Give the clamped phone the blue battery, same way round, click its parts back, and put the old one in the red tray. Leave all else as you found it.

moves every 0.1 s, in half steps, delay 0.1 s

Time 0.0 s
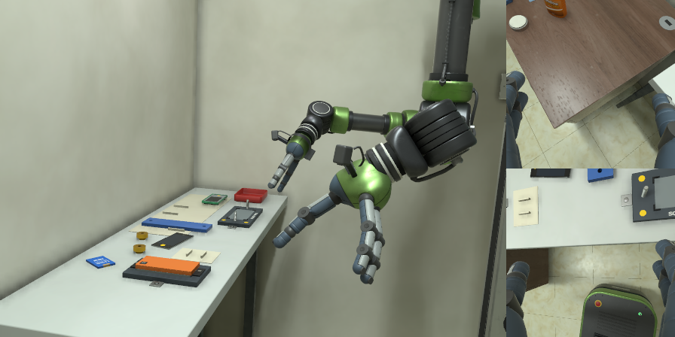C510 R523566581452587487514523596126t500425646i512574647m488574647e639517606 L531555412448572454435502576126t500575645i512426647m488426647e603517505

R503498501 L503498501
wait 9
B503501504
B512504514
B523509528
B534514542
B543518554
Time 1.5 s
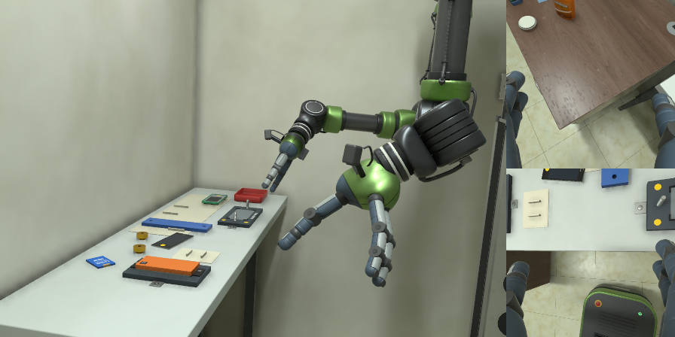C510 R516565575452586484509523597126t500425646i512574647m488574647e632517606 L534554406451572451430502572126t500575645i512426647m488426647e600517503

B550522562
B555524568
B556525571
B555524570
B552523566
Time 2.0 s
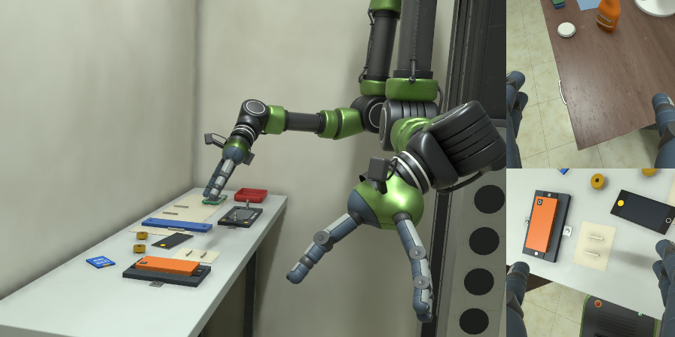C510 R481566540458587473485523596126t500425646i512574647m488574647e589517599 L539555381465572440415502553126t500575645i512426647m488426647e582517492

B547521560
B540517551
B531513539
B520508525
B509503511
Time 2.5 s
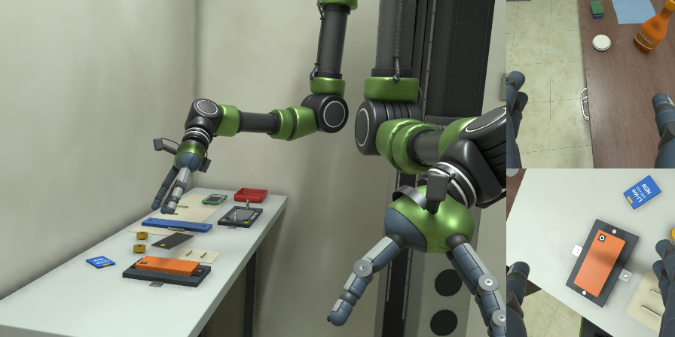C510 R461566507464587466467522592126t500425646i512574647m488574647e554517585 L549555362477572435407502536126t500575645i512426647m488426647e569517479

hold
hold
hold
hold
hold
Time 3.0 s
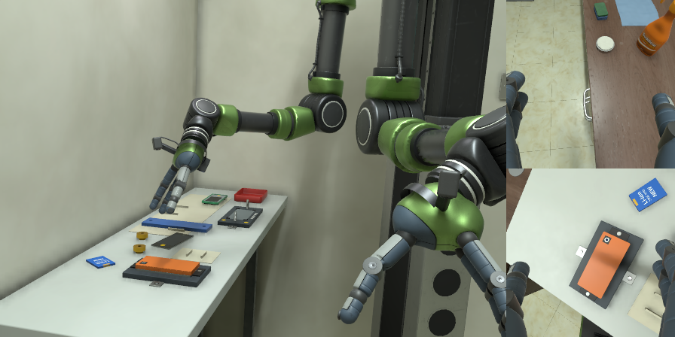C510 R462566507464587465466523591126t500425646i512574647m488574647e551517583 L551554362477572434406502535126t500575645i512426647m488426647e568517478

hold
hold
hold
hold
R510500520499506498500 L486500516502504495500t500492500i500508500m500508500
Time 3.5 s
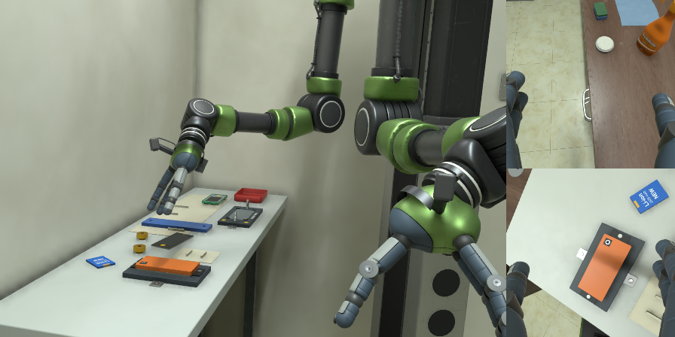C510 R461566506464587465466523591126t500425646i512574647m488574647e551517583 L550555361477572434406502535126t500575645i512426647m488426647e568517477

R515502539498512496500 L464502531503506487500t500488500i500512500m500512500
R525504564498518496500 L440506550507512483500t500489500i500511500m500511500
R531504581496524497500 L423506565508516480500t500489500i500511500m500511500
R539506597496530497500 L409508578509522482500t500489500i500511500m500511500
R545506609496534497500 L401510585511528486500t500489500i500511500m500511500
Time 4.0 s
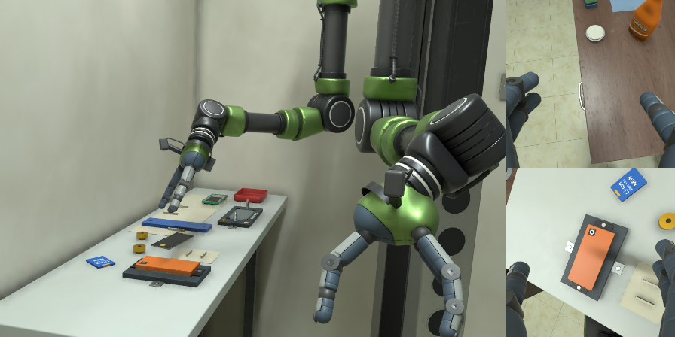C510 R465567516462587468476524594126t500425646i512574647m488574647e558517587 L540556369480576439409509541101t500560646i512442647m488442647e568516482

R551508616496536497500 L398510591512532492500t500489500i500511500m500511500
R552508617497538499500 L399512593512534496500t500489498i500511497m500511497
R548508615496538502500 L400512596509534500500t500489493i500511492m500511492
R546508611496536502500 L402514600508536503500t500489488i500511488m500511488
R543508599496532504500 L404514603510536502500t500489499i500508499m500508499
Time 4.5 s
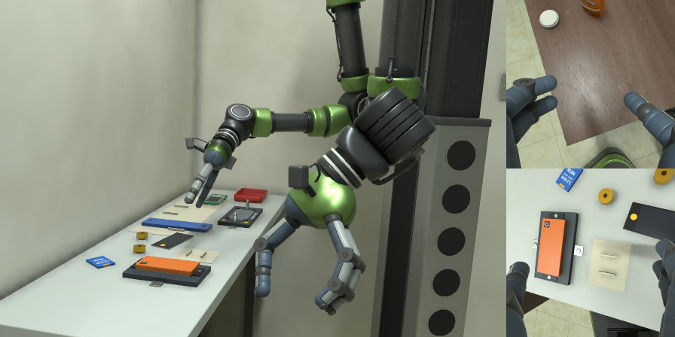C510 R474568539456587476501527596126t500425646i512574647m488574647e579513592 L519559388472582449421511561064t500542642i512460642m488460642e572516488

R537508584493528508500 L408514606513536498500t500499497i500502497m500502497
R528512566491522509500 L411514609513534498500t500493498i500505499m500505499
R520512548491516509500 L415514612511534499500t500481491i500515494m500515494
R512510528494510505500 L418514614512534496500t500499499i500500499m500500499
L422514617513536496500t500492496i500506497m500506497
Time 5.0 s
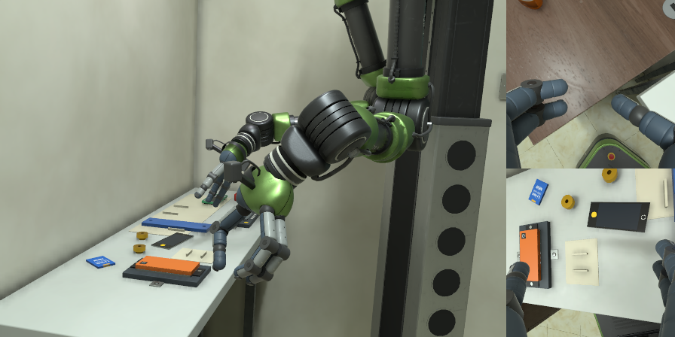C510 R480570554449583479516533593126t500425646i512574647m488574647e594507587 L500562410462585463438506578035t500525634i512473636m488473636e577515490

L427514619513536496500t500506496i500497495m500497495
L431514621510536497500t500509499i500494499m500494499
L434514624509536500500i500492501m500492501
L441514628507534501500
L446514630505534502500
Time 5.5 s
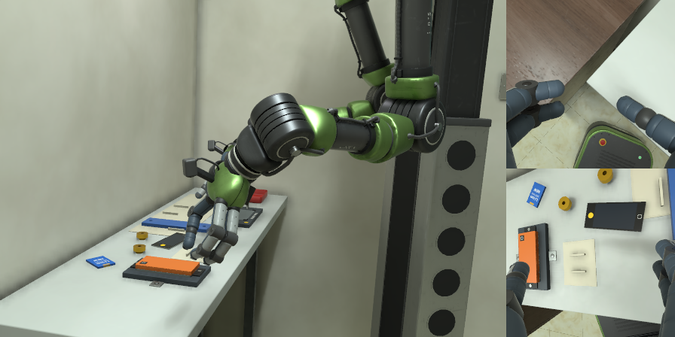C510 R481571555448583479517534592126t500425646i512574647m488574647e595507586 L485565435458588479459502591051t500535633i512467634m488467634e581515487

L450514632506534504500
L452514633504536509500
L458514635504536513500
L462516635505536511500
R501500502 L466514638506534504500
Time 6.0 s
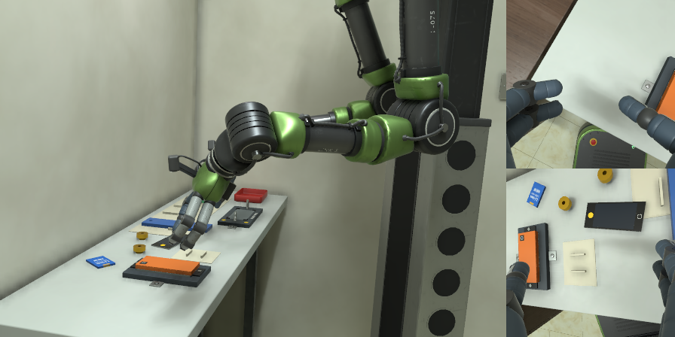C510 R481571555448583479517534593126t500425646i512574647m488574647e596507586 L476567460452587491480499598054t500536634i512466635m488466635e585515483

L467514637507534496500
L470514638505534488500
L472520637502534477500
L473530634497534466500
L476548617491532460500
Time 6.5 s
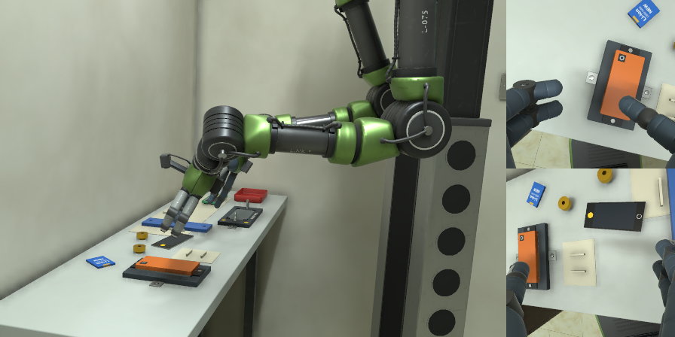C510 R481571555448583479517534593126t500425646i512574647m488574647e595507586 L469572491457590506506496600054t500536634i512466635m488466635e579516476

L481564592488528459500
L487572560489520470500
L495568531493512481500
L500548513
hold
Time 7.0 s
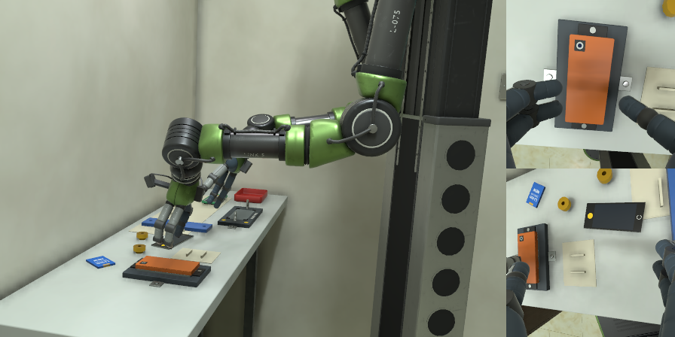C510 R480571555448583479517534593126t500425646i512574647m488574647e595507586 L466585506479598504521500598054t500536634i512465635m488465635e559516476

hold
hold
hold
hold
hold
hold
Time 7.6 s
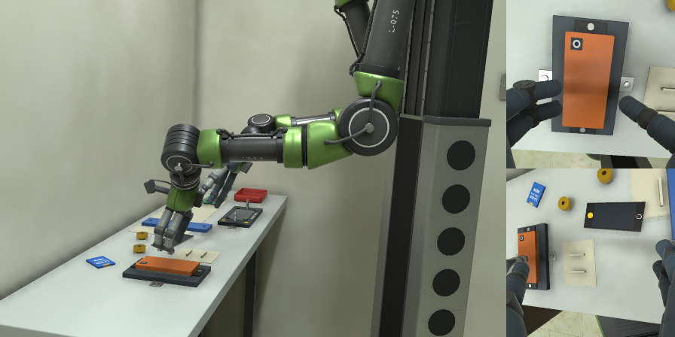C510 R481571555448583479517534593126t500425646i512574647m488574647e595507586 L466587506480598504521500598054t500536634i512465635m488465635e558516476

hold
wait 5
Rt500504500i500496500m500496500 L496514497496498487500
Rt500512500i500488500m500488500 L493530495492498475500
L490542494490498467500
Rt500511499i500490499m500490499 L491546496491500469500
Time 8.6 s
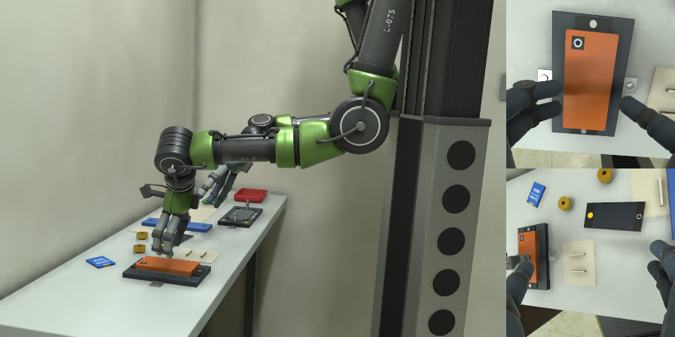C510 R481571555448583479517534593115t500433646i512565647m488565647e595507586 L465590505487599502521501598054t500536634i512465635m488465635e554516477

Rt500511499i500489499m500489499 L494542496493500477500
Rt500511500i500489500m500489500 L499534498
Rt500512500i500488500m500488500 L502522499
Rt500513497i500487497m500487497 L504510498
Rt500512493i500488493m500488493
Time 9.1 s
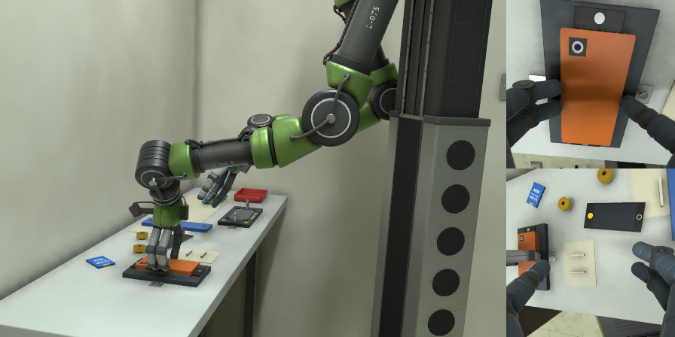C510 R481571555448583479517534593081t500450645i512548646m488548646e596507586 L464597505500600498521502598055t500537633i512465634m488465635e542513479

Rt500513486i500487486m500487486
Rt500512487i500488487m500488487 Lt500499500
Rt500511491i500489491m500489491
Rt500501500i500500499m500500499
Rt500511495i500493497m500493497
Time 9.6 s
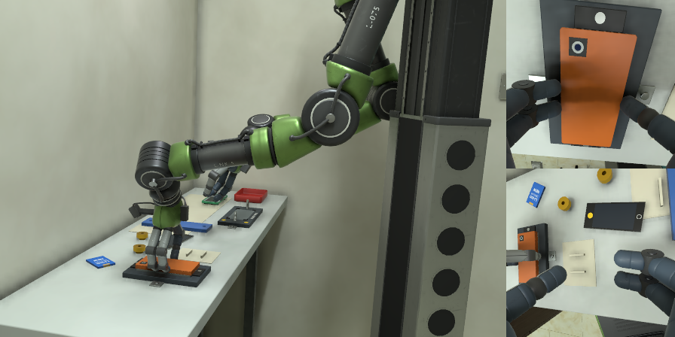C510 R481571555448583479517534592044t500469631i512530631m488530631e595507586 L464597505500600498521502598055t500537634i512465635m488465635e542513479

Rt500504498i500498499m500498499 L502502499t500495499i500503500m500503500
Rt500514493i500489496m500489496 Lt500484495i500512497m500512497
Rt500500501i500498501m500498501 Lt500474489i500520494m500520494
Rt500505499i500496499m500496499 Lt500471486i500522492m500522492
Rt500495503i500502502m500502502 L504506498t500475489i500520494m500520494
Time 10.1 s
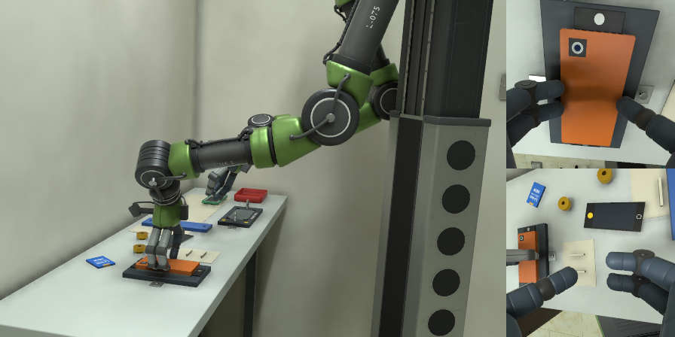C510 R481571555448583479517534592027t500479627i512522630m488522630e595507586 L464597505500600498521502598044t500530631i512468633m488468633e542513479

Lt500477485i500521489m500521489
Ri500502501m500502501 Lt500477484
Lt500476484
hold
hold
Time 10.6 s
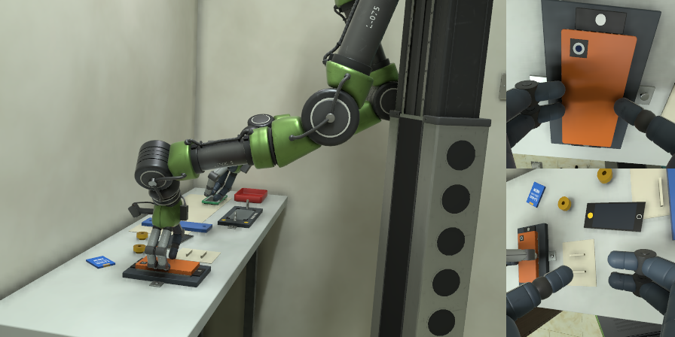C510 R481571555448583479517534593032t500475629i512524631m488524631e595507586 L464597505500600498521502598045t500530629i512469632m488469632e542513479

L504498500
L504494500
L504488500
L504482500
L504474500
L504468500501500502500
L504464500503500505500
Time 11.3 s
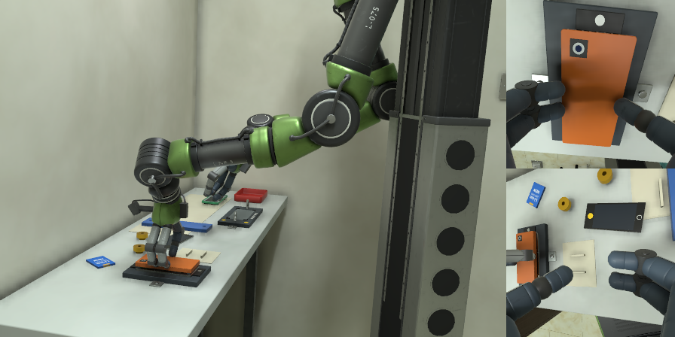C510 R480571555448583479517534593032t500475629i512524631m488524631e596507586 L464596505500600498521502598045t500530629i512468632m488469632e543513478

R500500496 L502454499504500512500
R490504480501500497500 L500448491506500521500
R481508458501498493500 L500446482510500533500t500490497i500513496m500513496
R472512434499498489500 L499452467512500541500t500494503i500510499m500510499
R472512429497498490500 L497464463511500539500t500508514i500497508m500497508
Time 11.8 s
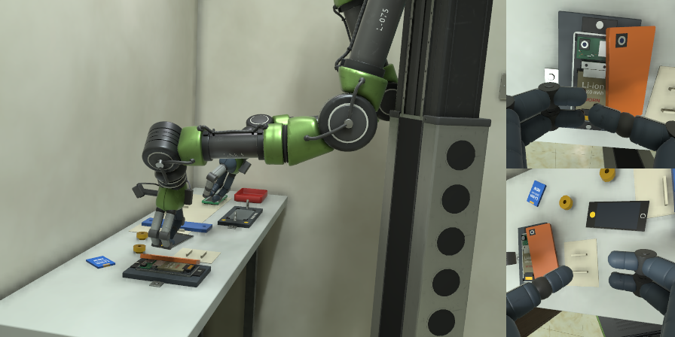C510 R480572554449583479517534593032t500475629i512524631m488524631e594508588 L464587504492600500521501598002t500507615i512488623m488488623e551515477

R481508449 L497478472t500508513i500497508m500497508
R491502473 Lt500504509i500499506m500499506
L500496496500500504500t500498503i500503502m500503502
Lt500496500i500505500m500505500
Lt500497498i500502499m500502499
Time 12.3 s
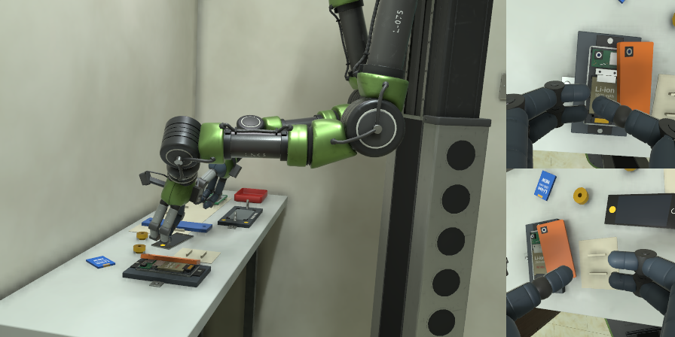C510 R475573544453586478518534592032t500475629i512524631m488524631e586511593 L463582499473596506521500598001t500510630i512491631m488491631e560516476

R501500506502500499500 L502500504t500496497i500502498m500502498
R494500523504500496500 L503502510496498500500t500506501i500493501m500493501
R486502545508502494500 L504504518493496499500t500521505i500479504m500479504
R477504567513502489500 L504508525488494499500t500529506i500473505m500473505
R472506583516502488500 L504510531486494498500i500478503m500478503
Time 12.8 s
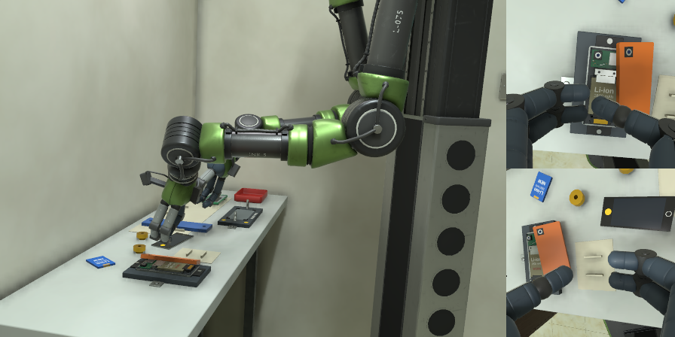C510 R474574546455587479519532593032t500475629i512524631m488524631e585511591 L463582500473596503520502598010t500514630i512487631m488487631e560516476

R468506597520502486500 L504512536483492497500t500512501
R467508599519502484500 L504512540483492497500
R468506594517502485500 L504512540483490497500
R474504578514502488500 L505514542481490498500
R486502549510502493500 L505514542481490498500
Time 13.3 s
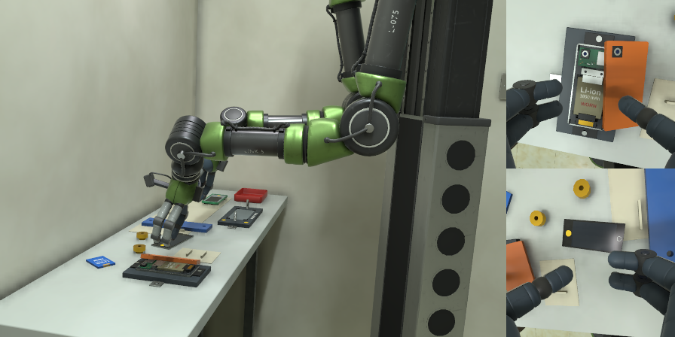C510 R468575565463592490522519596032t500475629i512524631m488524631e578514584 L464585507475596491514513598053t500536634i512465634m488465634e559516477

L507514541481490498500
L505512538483492497500
R501498502 L506512535486492498500
L504510531486492498500
L503510530488494499500
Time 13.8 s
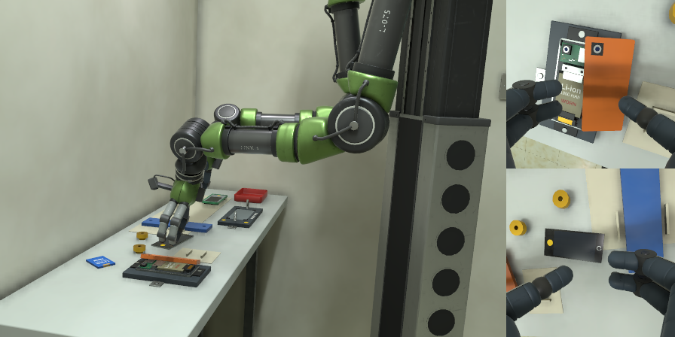C510 R466576571466594494523514596032t500475629i512524631m488524631e574514582 L464588515478595477508525596054t500536634i512465634m488465634e555516480

L501508524490494498500
L503506519493496499500
hold
hold
hold
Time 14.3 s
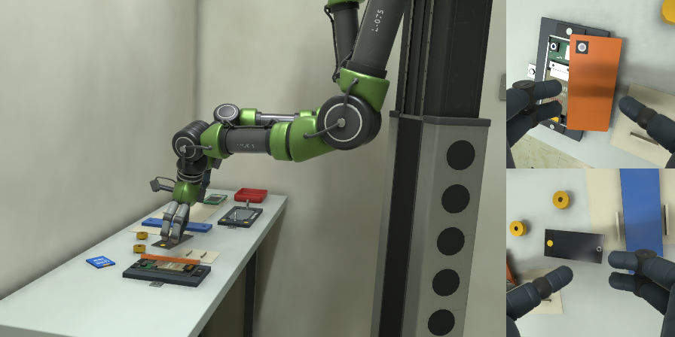C510 R466576571466594494523514596032t500475629i512524631m488524631e574514582 L465589519480593470505532595054t500536634i512465634m488465634e552515483

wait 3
L504500498
R504498498
L504498498
hold
hold
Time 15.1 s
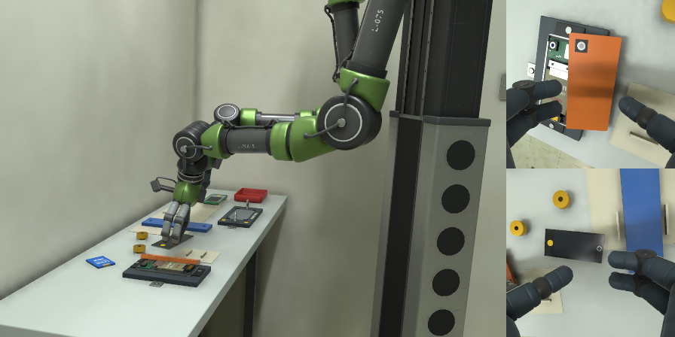C510 R466576571466594494523514596032t500475629i512524631m488524631e575514582 L465589519480593470505532595054t500536634i512465634m488465634e552515483

hold
L500512496497496490500
L498526492496492482500
L496536488494492479500
L496536488495492480500
L497532490
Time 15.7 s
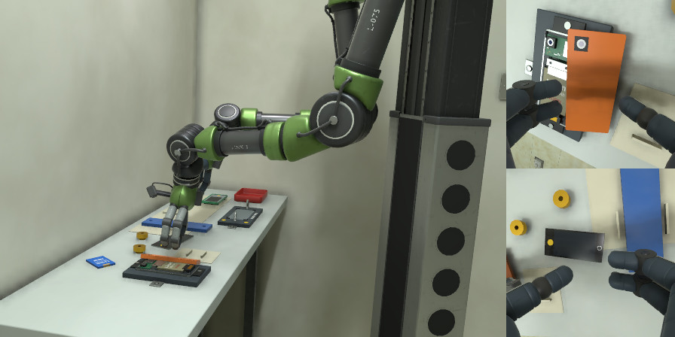C510 R466576571466594494523514596032t500475629i512524631m488524631e575514582 L465592518486594468504533594054t500536634i512465634m488465634e547514485

L500526491
L501516493
hold
hold
hold
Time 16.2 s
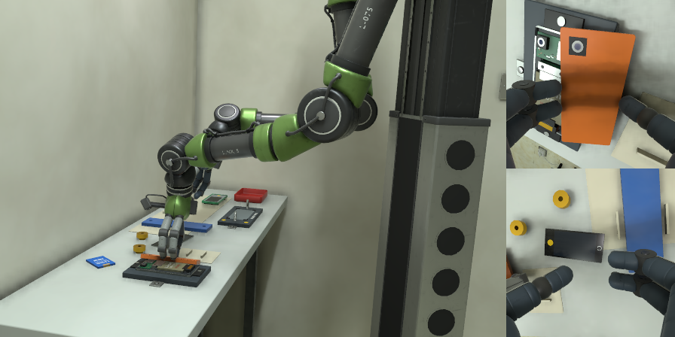C510 R466576571466594494523514596032t500475629i512524631m488524631e575514582 L464598517493594466504535594054t500536634i512465634m488465634e543512486

hold
L501504497
Lt500495499i500504500m500504500
L503504496t500484495i500512497m500512497
Lt500475489i500519494m500519494
L503504496t500473487i500521493m500521493
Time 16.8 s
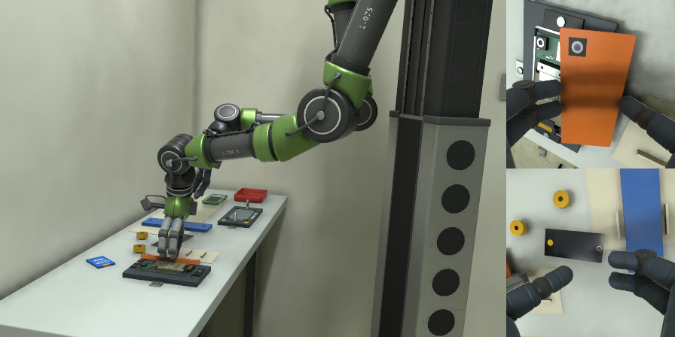C510 R466576571466594494523514596032t500475629i512524631m488524631e575514582 L464598517493594466504535594052t500535633i512466634m488466634e543512486

Lt500480489i500517493m500517493
Lt500479486i500519490m500519490
Li500520490m500520490
Lt500478487
hold
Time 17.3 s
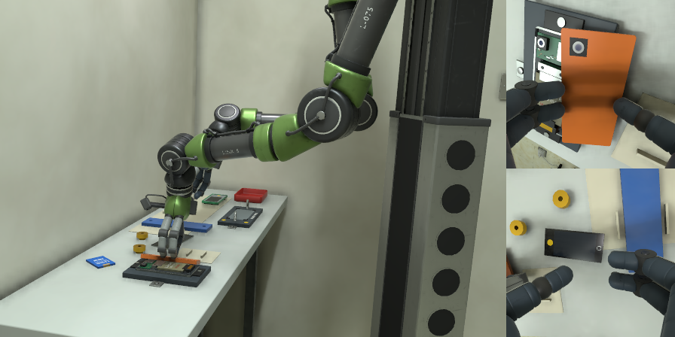C510 R466576571466594494523514596032t500475629i512524631m488524631e574514582 L464598517493594466504534594045t500530629i512468632m488468632e543512486

hold
L503498496
L503488496
L503478496
L502466499
L504454498
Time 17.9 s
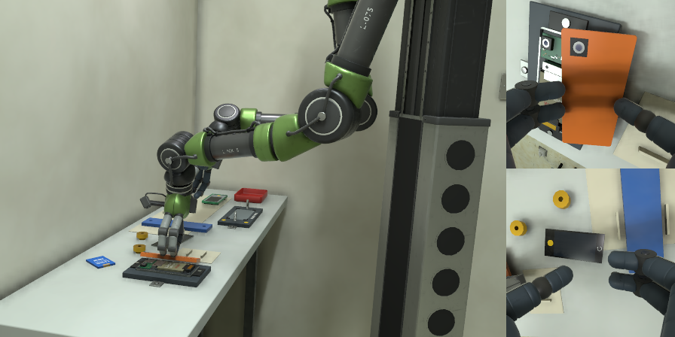C510 R466576571466594494523514596032t500475629i512524631m488524631e575514582 L464596516493594466504534594045t500530629i512469632m488469632e543513486

L504444498503500501500
L502442495512504510500
R500500496 L501446488522506518500
R498500479501500497500 L502454477530510525500
R497502454 L499460467535510530500
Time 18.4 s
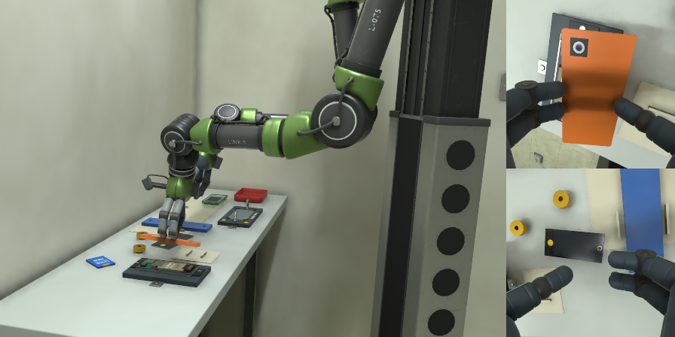C510 R466576571466594494523514596032t500475629i512524631m488524631e575514582 L464586515487595473504528596045t500530629i512469632m488469632e549514483

R496504428498500496500 L498468456534510532500
R493506410496498496500 L497474448535510534500
R491506393488498499500 L493482436531510536500
R490508380484496504500 L489488425528512538500
R491510373479496511500 L485494407520510537500
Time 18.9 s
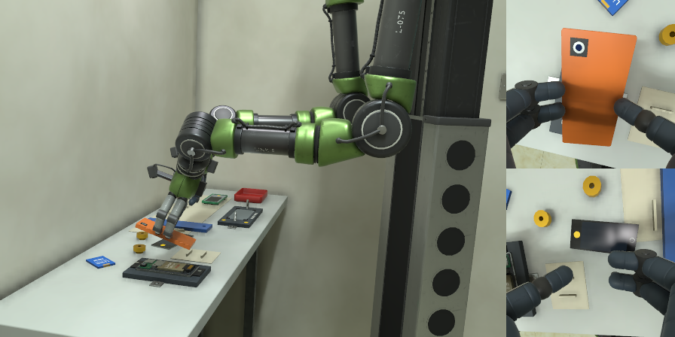C510 R464577555468594491523517596032t500475629i512524631m488524631e572515586 L462580506464593498508505600045t500530629i512469632m488469632e564517476

R491510370477496512500 L481496389510510533500
R491510370479498508500 L478498375495508525500
R489508369484498499500 L475500369483506515500
R488510372494498483500 L474500368476504510500
R487512379504498471500 L474500372473502509500
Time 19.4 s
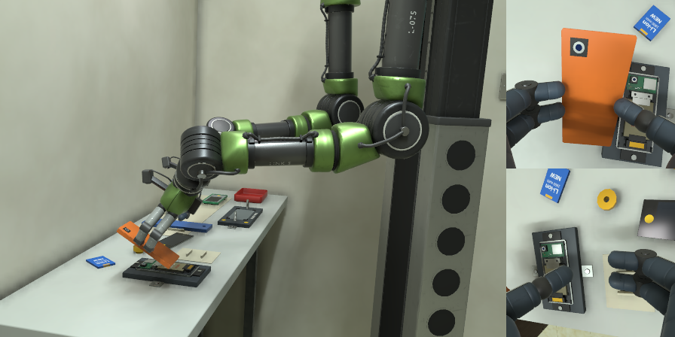C510 R462579528465591479521529593032t500475629i512524631m488524631e565516589 L458579483448585503514505599045t500530629i512469632m488469632e569517475

R489518392513498462500 L478498384478502509500
R490528407518498460500 L481498400484502508500
R492542430522498460500 L489498432
R493554450522498464500
R497554472516500474500
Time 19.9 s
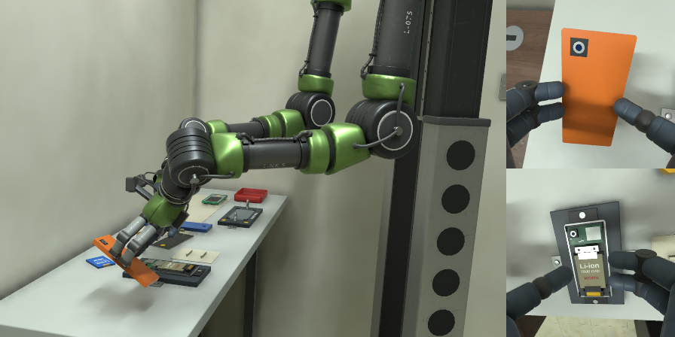C510 R460584509487598487525516596032t500475629i512524631m488524631e544516579 L453579463443582494515518597045t500530629i512469632m488469632e564517474

R500548487509500487500 L502498499
R503532496 L503498501498500501500
hold
hold
L501498502
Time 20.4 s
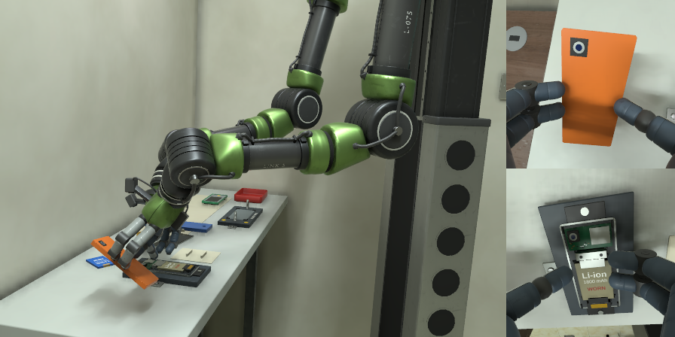C510 R460593506498600494526506596032t500475629i512524631m488524631e534514572 L453579461443582493515519597045t500530629i512469632m488469632e564517474

hold
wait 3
R502498504 L502498504
hold
L502498504
Li500520491m500520491
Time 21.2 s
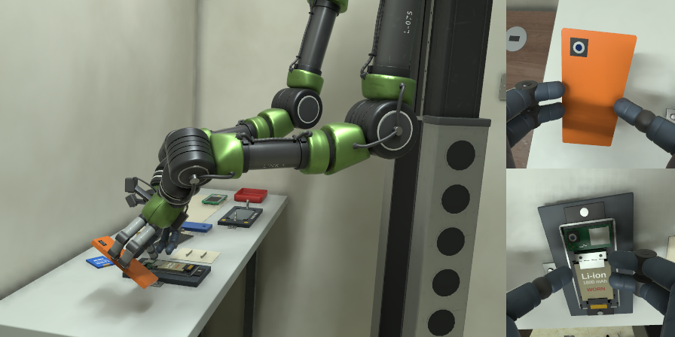C510 R460593506498600494526506596032t500475629i512524631m488524631e534514572 L453579461443582493515519597045t500530629i512469632m488469632e564517474

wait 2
R501508502
R501518502
R501522502
R501520502
R501514502
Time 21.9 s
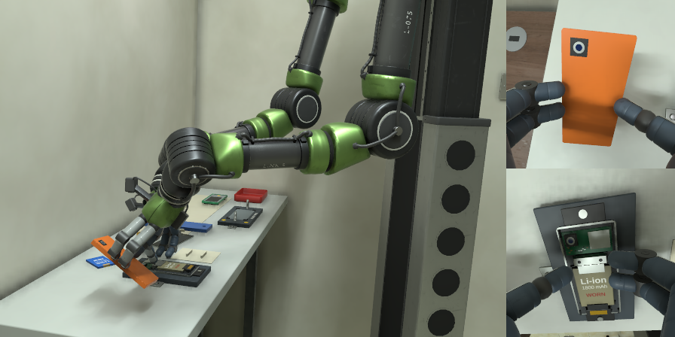C510 R460596506498600494526506596032t500475629i512524631m488524631e534514571 L453579461443582493515519597045t500530629i512469632m488469632e564517474

hold
R503502501
Rt500504500i500496500m500496500
Rt500505500i500495500m500495500
Rt500505500i500495500
Rt500505500i500495500m500495500
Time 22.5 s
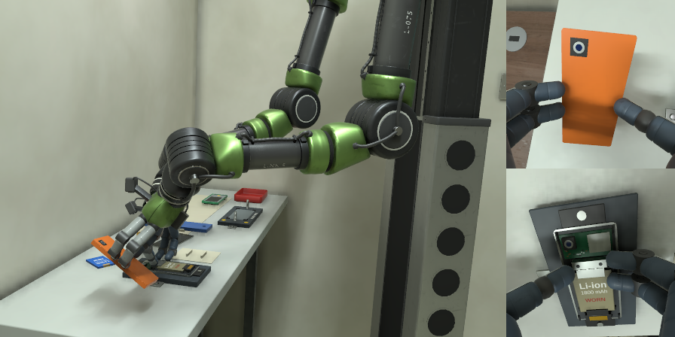C510 R459597506498600494526506596027t500478629i512521631m488521630e533513571 L453579461443582493515519597045t500530629i512469632m488469632e564517474

Rt500505500i500499500m500495500
Rt500501500m500495500
Rt500504498i500496498m500497499
Rt500511493i500491496m500492496
Rt500517488i500486493m500487493
Rt500519487i500485492m500486492
Ri500484492
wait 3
R503496501
R503492501
R503486501
R503482501
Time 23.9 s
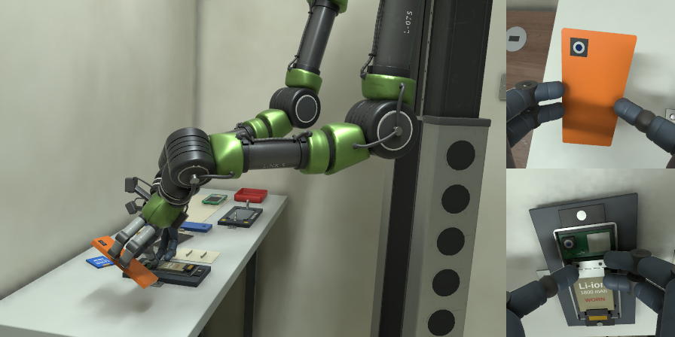C510 R459597506498600494526506597022t500480630i512520631m488518631e533514571 L453579461443582493515519597045t500530629i512469632m488469632e564517474

R503476501
R504476503498500501500
R505468511496500506500
R512462523494500510500
R527468549493500513500
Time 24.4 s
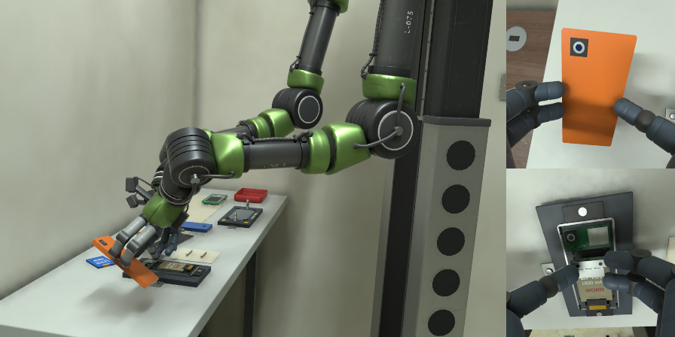C510 R460593506498600494526507596022t500481630i512520631m488518631e535514572 L453579461443582493515519597045t500530629i512469632m488469632e564517474

R542480575495500512500
R556490599
R563496614498502505500
R565508617501502502500
R560520611504500498500
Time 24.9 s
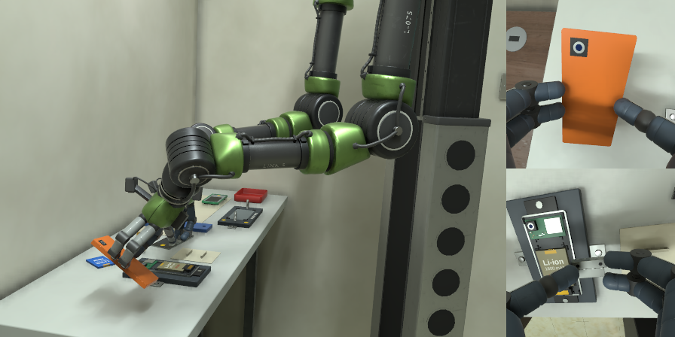C510 R468589521491599490525512596022t500481630i512520631m488518631e551517584 L453579461443582493515519597045t500530629i512469632m488469632e564517474

R547538586506500490500
R531554558508500485500
R516558532506500486500
R507550514
R503532505
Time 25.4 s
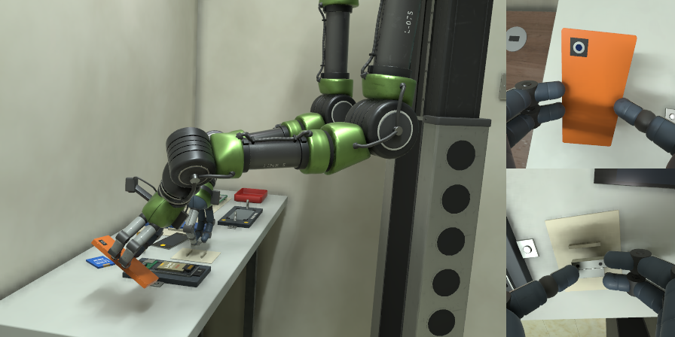C510 R476597538497600493526507596022t500481630i512520631m488518631e560516587 L453579462443582493515519597045t500530629i512469632m488469632e564517474

hold
Lt500477489i500521490m500521490
R503500501
hold
hold
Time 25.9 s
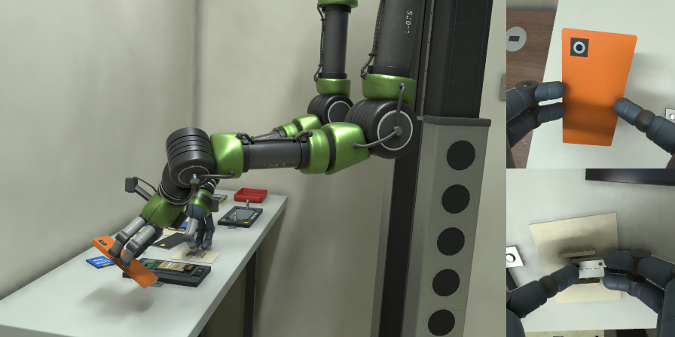C510 R477601538498600494526506596022t500481630i512520631m488518631e558517586 L453579462443582493515519597045t500531629i512469631m488469631e564517474

Rt500510495i500492497m500492497
Rt500501500i500499500m500499500
R503500501t500498500i500501500m500501500
Rt500497500i500503500m500503500
Rt500495500i500505500m500505500
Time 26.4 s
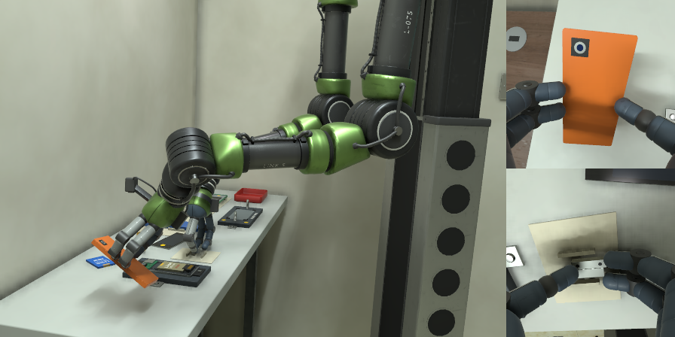C510 R477601538498600494526506596022t500480630i512520631m488518631e558517586 L453579462443582493515519597045t500531629i512469631m488469631e564517474

Ri500504500m500505500
Ri500502500
hold
R503496501
R503490501
R502478499i500499500
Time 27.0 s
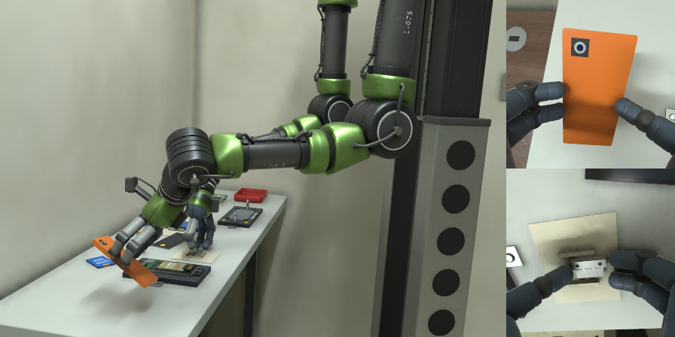C510 R477601538498600494526506596032t500475630i512525631m488524631e559517587 L453579461443582493515519597045t500531629i512469631m488469631e564517474

R502462499499500503500i500499499
R502450486496498506500
R502446463495496512500
R502454432494494514500
R500470406494492510500
